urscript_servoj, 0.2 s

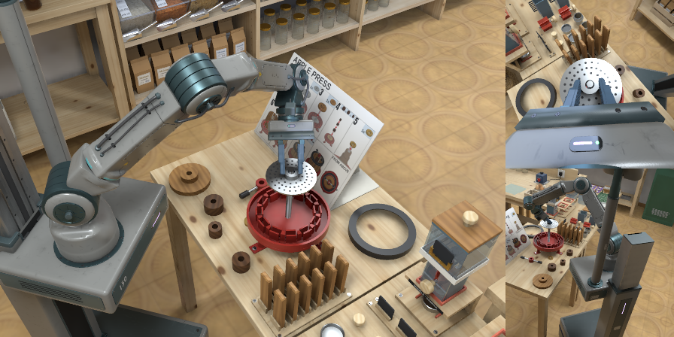R joints -21 45 39 88 -56 93 -31, 492 272 1026, 19 -64 -75, -96 -29 0, 33. Torso joints 550. Base. Camera 647 -653 1936, -19 69 -70, 97 26 0
servoj([-0.3701, 0.7827, 0.6883, 1.5440, -0.9715, 1.6302, -0.5476])
rq_move(178)
set_torso([0.550])
set_base([0.000, 0.000, 0.0000])

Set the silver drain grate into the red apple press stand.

servoj([-0.3811, 0.8196, 0.6690, 1.5588, -0.9874, 1.5942, -0.5139])
rq_move(201)
set_base([0.000, 0.000, -0.0003])
